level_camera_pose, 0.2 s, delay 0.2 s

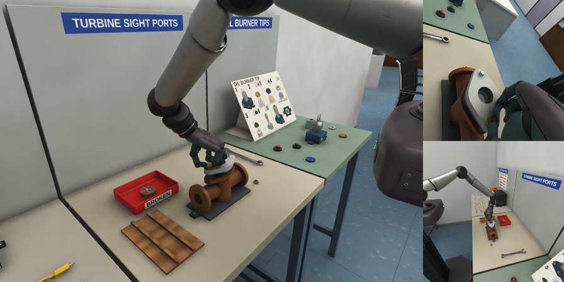R -10 373 657, 0 100 1, 99 0 13, 5, tips 16 33 107, 18 60 109, 7 45 63, -10 42 56, -22 41 51. Base. Camera 505, -1 40 92, 100 1 0
R498593414500600501599500513005t500500500i500500500m500500500r500500500l500500500 B500500500

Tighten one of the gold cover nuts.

R497594414500600500595500470000t505522487i505478485
